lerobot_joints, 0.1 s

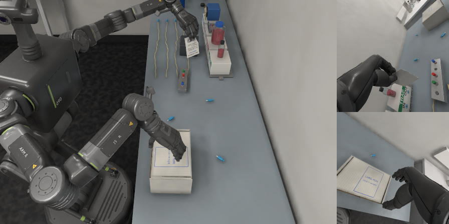R joints 90 36 -71 101 68 -90 55, 512 -115 241, -16 1 -99, 98 11 -16, 80, tips 15 -1 125, 21 94 126, 4 94 126, -13 95 122, -28 96 106. L joints 26 77 1 59 -60 77 100, 451 614 231, 42 -9 -90, -63 69 -36, 0, tips 15 -43 124, 21 -53 125, 4 -55 125, -12 -49 120, -28 -50 110. Torso joints 288. Base. Camera 670 -670 1018, -18 67 -72, 97 26 0
{"right_j1.pos": 89.9, "right_j2.pos": 35.5, "right_j3.pos": -71.4, "right_j4.pos": 100.5, "right_j5.pos": 68.1, "right_j6.pos": -90.4, "right_j7.pos": 55.4, "right_grip.pos": 83, "right_thumb_x.pos": 15.0, "right_thumb_y.pos": -0.8, "right_thumb_z.pos": 124.6, "right_index_x.pos": 20.8, "right_index_y.pos": 94.4, "right_index_z.pos": 125.7, "right_middle_x.pos": 4.1, "right_middle_y.pos": 94.1, "right_middle_z.pos": 125.8, "right_ring_x.pos": -12.5, "right_ring_y.pos": 95.1, "right_ring_z.pos": 121.9, "right_little_x.pos": -27.9, "right_little_y.pos": 96.0, "right_little_z.pos": 106.5, "left_j1.pos": 26.1, "left_j2.pos": 76.8, "left_j3.pos": 1.4, "left_j4.pos": 59.0, "left_j5.pos": -60.5, "left_j6.pos": 77.5, "left_j7.pos": 99.9, "left_grip.pos": 0, "left_thumb_x.pos": 15.2, "left_thumb_y.pos": -43.2, "left_thumb_z.pos": 124.0, "left_index_x.pos": 21.4, "left_index_y.pos": -53.1, "left_index_z.pos": 125.4, "left_middle_x.pos": 4.1, "left_middle_y.pos": -54.5, "left_middle_z.pos": 125.1, "left_ring_x.pos": -12.5, "left_ring_y.pos": -49.0, "left_ring_z.pos": 120.3, "left_little_x.pos": -28.0, "left_little_y.pos": -50.2, "left_little_z.pos": 109.6, "t1.pos": 287.7, "forward.pos": 0.0, "left.pos": 0.0, "turn_left.pos": 0.0}

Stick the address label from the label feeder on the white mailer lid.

{"right_j1.pos": 89.9, "right_j2.pos": 35.6, "right_j3.pos": -71.4, "right_j4.pos": 100.5, "right_j5.pos": 68.1, "right_j6.pos": -90.3, "right_j7.pos": 55.4, "right_grip.pos": 83, "right_thumb_x.pos": 15.8, "right_thumb_y.pos": -0.7, "right_thumb_z.pos": 124.6, "right_index_x.pos": 20.8, "right_index_y.pos": 94.7, "right_index_z.pos": 124.9, "right_middle_x.pos": 4.1, "right_middle_y.pos": 94.3, "right_middle_z.pos": 125.8, "right_ring_x.pos": -12.5, "right_ring_y.pos": 94.8, "right_ring_z.pos": 121.8, "right_little_x.pos": -27.9, "right_little_y.pos": 96.1, "right_little_z.pos": 106.4, "left_j1.pos": 39.5, "left_j2.pos": 74.4, "left_j3.pos": -11.0, "left_j4.pos": 68.2, "left_j5.pos": -67.3, "left_j6.pos": 83.1, "left_j7.pos": 108.0, "left_grip.pos": 0, "left_thumb_x.pos": 16.3, "left_thumb_y.pos": -58.1, "left_thumb_z.pos": 118.1, "left_index_x.pos": 19.8, "left_index_y.pos": -43.2, "left_index_z.pos": 121.6, "left_middle_x.pos": 3.9, "left_middle_y.pos": -50.5, "left_middle_z.pos": 122.9, "left_ring_x.pos": -12.5, "left_ring_y.pos": -49.4, "left_ring_z.pos": 121.0, "left_little_x.pos": -27.9, "left_little_y.pos": -50.2, "left_little_z.pos": 109.6, "t1.pos": 287.7, "forward.pos": 0.0, "left.pos": -0.1, "turn_left.pos": 0.0}
